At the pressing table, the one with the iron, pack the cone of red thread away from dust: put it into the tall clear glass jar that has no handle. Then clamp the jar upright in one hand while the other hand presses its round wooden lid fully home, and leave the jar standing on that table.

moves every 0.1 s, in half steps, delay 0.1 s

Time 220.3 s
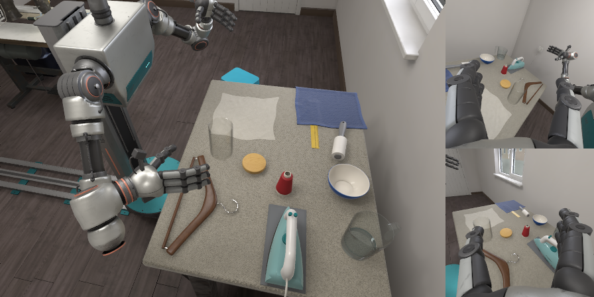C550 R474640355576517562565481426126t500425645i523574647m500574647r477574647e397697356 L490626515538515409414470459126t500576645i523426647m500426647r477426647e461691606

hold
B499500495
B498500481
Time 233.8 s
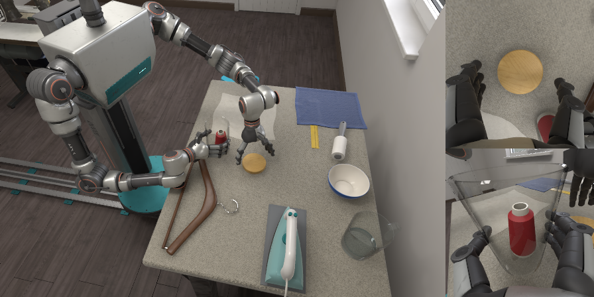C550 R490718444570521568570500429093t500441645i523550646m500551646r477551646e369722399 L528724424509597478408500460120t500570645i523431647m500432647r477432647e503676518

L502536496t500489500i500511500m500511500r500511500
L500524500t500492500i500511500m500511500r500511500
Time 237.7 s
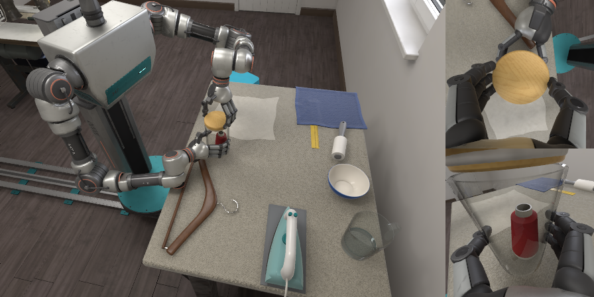C550 R490718444570521568570500429093t500441645i523550646m500551646r477551646e369722400 L491689445488597480413500550092t500557645i523452647m500448647r477452647e513659534

L500516500
L502516499
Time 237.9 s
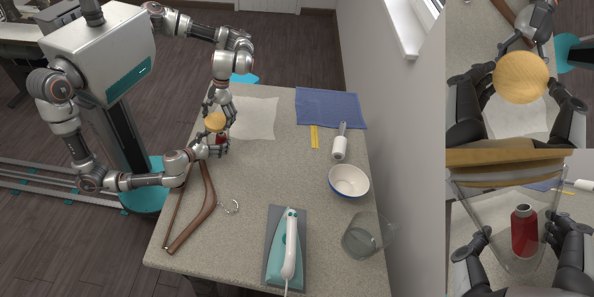C550 R490718444570521568570500429093t500441645i523550646m500551646r477551646e369722400 L491691445488597480413500550092t500557645i523452647m500448647r477452647e513660534

L502514499
L500514500
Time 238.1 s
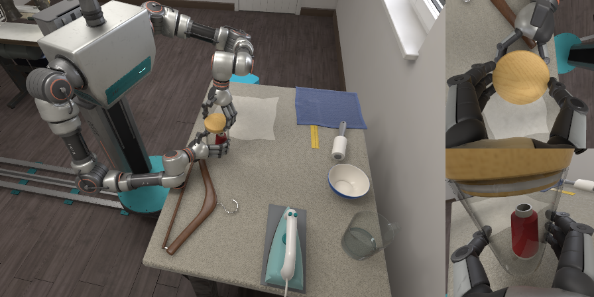C550 R490718444570521568570500429093t500441645i523550646m500551646r477551646e368722400 L491692445488597480413500550092t500558645i523453646m500448646r477453646e513660535

L503516500
Rt500530500i500484500m500483500 L503514500
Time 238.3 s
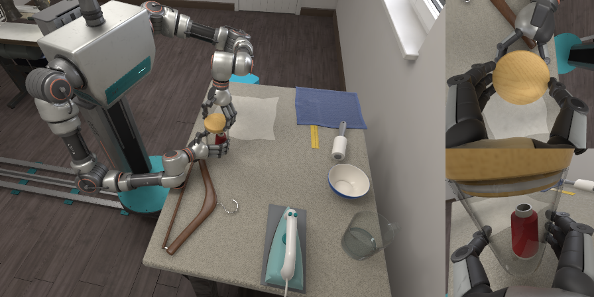C550 R490718444570521568570500429093t500441645i523550646m500551646r477551646e368722400 L491692445489597480413500550092t500558644i523453646m500448646r477453646e513660535

hold
hold
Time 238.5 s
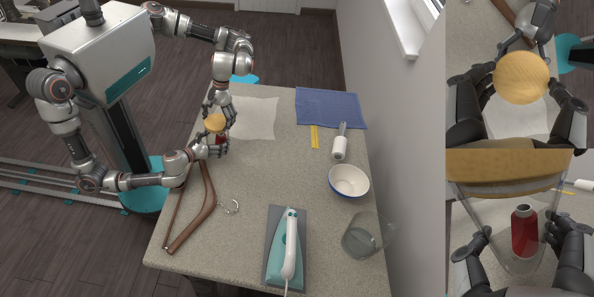C550 R490718444570521568570500429093t500441645i523550647m500551646r477551646e368722400 L491692445489597480413500550092t500558644i523453646m500448646r477453646e513660535

L503504500
L503498500
L500498500
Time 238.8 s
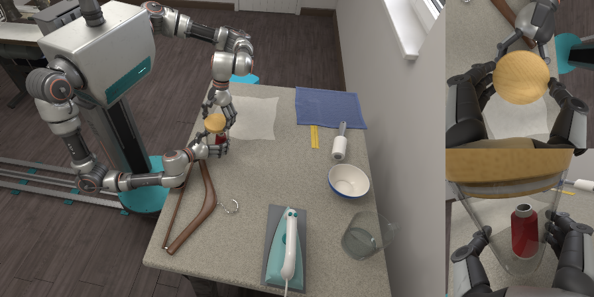C550 R490718444570521568570500429093t500441645i523550647m500551646r477551646e368722400 L491692445489597480413500550092t500558644i523453646m500448646r477453646e513660535

L500498500
hold
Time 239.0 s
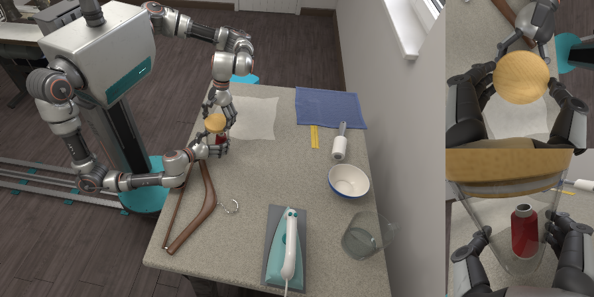C550 R490718444570521569570500429093t500441645i523550647m500551646r477551646e368722399 L491692445489597480413500550092t500558644i523453646m500448646r477453646e513660534

hold
Rt500515501i500492500m500491500r500492500 L500500500t500485501i500507500m500509500r500508500
R502500499t500501500i500500501m500500501r500500501 L500502500t500501500i500500501m500500501r500500501
Rt500499500i500501500m500501500r500501500 Li500499500m500499500r500499500
Rt500499500i500502500m500502500r500502500 L501502502t500501500i500498500m500498500r500498500
Rt500499501i500502500m500502500r500502500 Lt500501500i500498500m500498500r500498500
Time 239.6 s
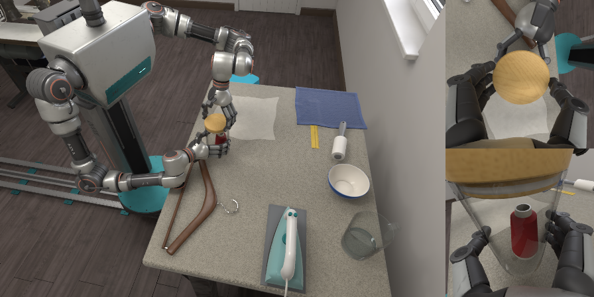C550 R490718444570521568570500429097t500438644i523552647m500553647r477553646e369722399 L491692445489597480413500550096t500560644i523451647m500446647r477451647e513660535

R499498498t500498500i500503500m500503500r500503500 L500498500t500502500i500498500m500498500r500498500
R487496489t500494500i500510500m500509500r500509500 L500482500497500502500t500506500i500489500m500493500r500490500
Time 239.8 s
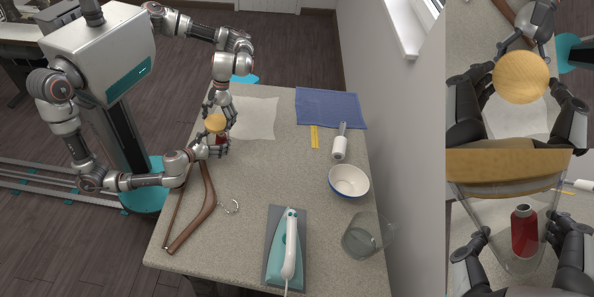C550 R490717444570521568570500429100t500437645i523553647m500554647r477554647e368722399 L491692445488597480413500550098t500561644i523449647m500445647r477450647e513660535

R474494475t500490500i500513500m500512500r500514500 L501462502491500504500t500510500i500485500m500488500r500485500
R456488457t500487500i500513500m500513501r500515500e459496478 L499442513484502509500t500512500i500483500m500484500r500483500
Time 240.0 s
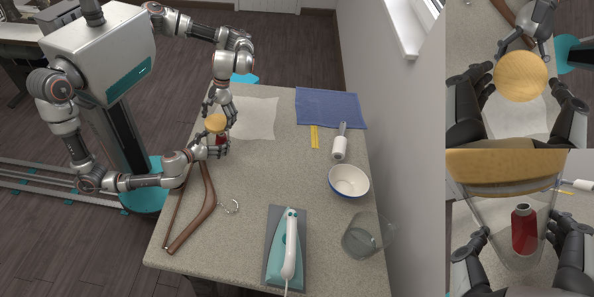C550 R488717441570521568570500428111t500433644i523561647m500561647r477561647e366722397 L491688445487596477413500550108t500565644i523441647m500439647r477442647e513659536

R445480446i500513500m500513500r500509501e450492469 L500430527481506511500t500508501i500488500m500490500r500487500
R448468439495500506500t500495500r500506500e458480446 L500434547479512515500i500493500m500493500
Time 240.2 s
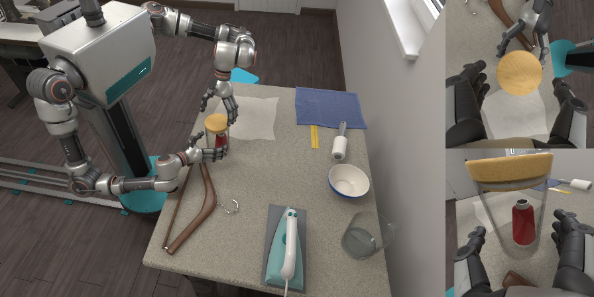C550 R481715435570521568570500428126t500425645i523569647m500570647r477570647e360721394 L491680448482594470414500552125t500572644i523431647m500429647r477432647e514658541

R454456437488498511500r500504500 L499442563477516517500i500495500m500497500r500494500
R465448442485498513500i500501500 L500448567479516515500t500503500
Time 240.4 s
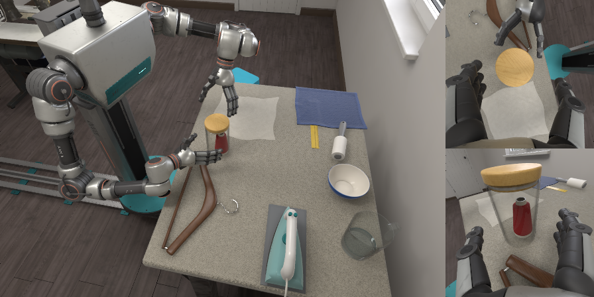C550 R476710428569527567570500429126t500424645i523574647m500574647r477572647e356717386 L491673455475590463418500557126t500573645i523428647m500427647r477428647e513658550

R476444451485500516500 L499454563481516514500
R484456462488500514500 L500466547485512513500
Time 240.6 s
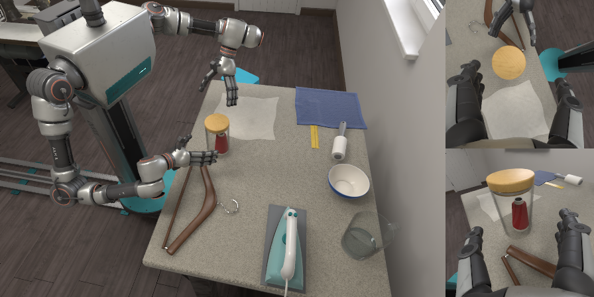C550 R474705423567533566570500429126t500424645i523574647m500574647r477574647e356715381 L490669460470586460420500560126t500574645i523426647m500426647r477426647e512659554

R491472474491500509500 L500480530491508509500
R496486488 L501492514
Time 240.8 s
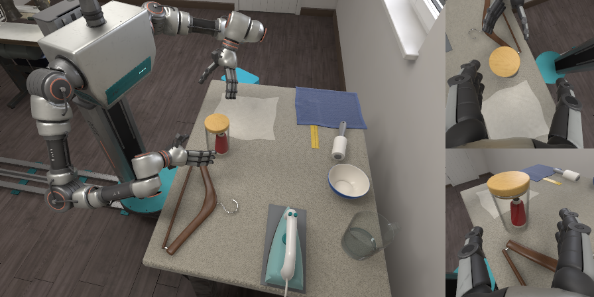C550 R472701419566540564570500428126t500424644i523574647m500574647r477574647e357709372 L490665466464582456423500564126t500576645i523426647m500426647r477426647e511660562

R498496497498498501500 L500498503
R500500500
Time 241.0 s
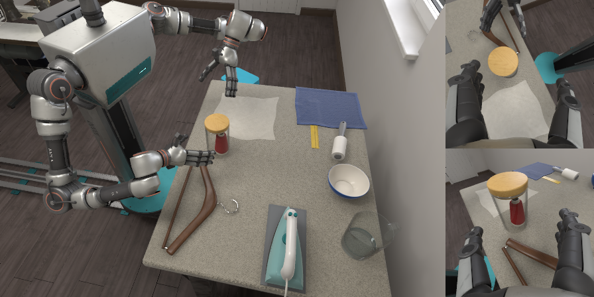C550 R472700418565541564570500429126t500423644i523574647m500574647r477574647e358709371 L490664466463582456423500564126t500576645i523426647m500426647r477426647e511660562

L500500500
hold
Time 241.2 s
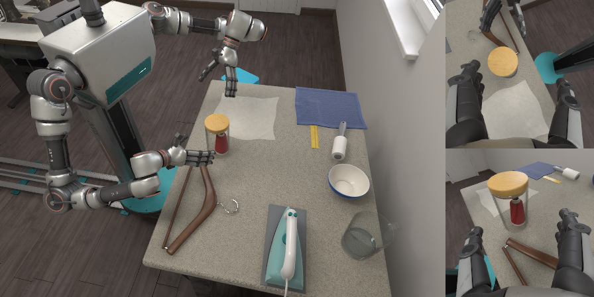C550 R472700418565541564570500429126t500423644i523574647m500574647r477574647e358709371 L490664466463582456423500564126t500576645i523426647m500426647r477426647e511660562

hold
hold
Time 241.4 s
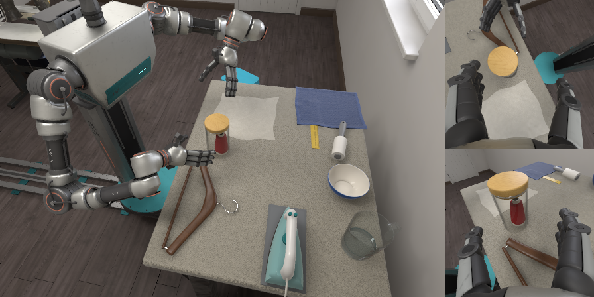C550 R472700419565541564570500429126t500423644i523574647m500574647r477574647e358709371 L490664466463582456423500564126t500576645i523426647m500426647r477426647e511660562

hold
hold
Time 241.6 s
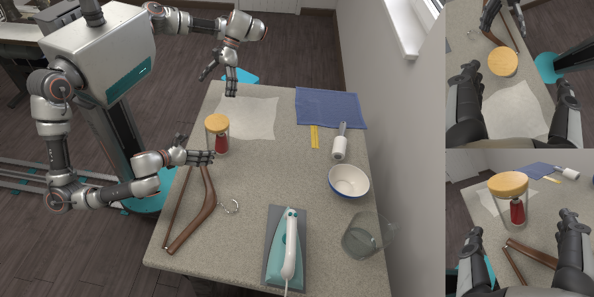C550 R472700418565541564570500429126t500423644i523574647m500574647r477574647e358709371 L490664466463582456423500564126t500576645i523426647m500426647r477426647e511660562

hold
hold
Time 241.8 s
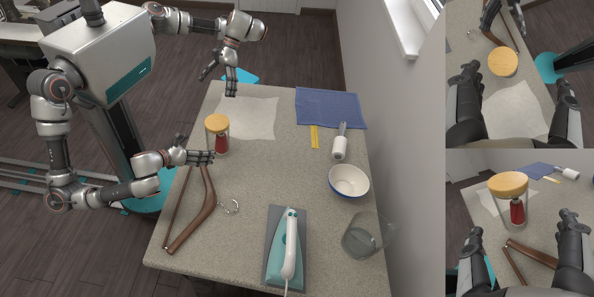C550 R472700418565541564570500429126t500423644i523574647m500574647r477574647e358709371 L490664466463582456423500564126t500576645i523426647m500426647r477426647e511660562

done
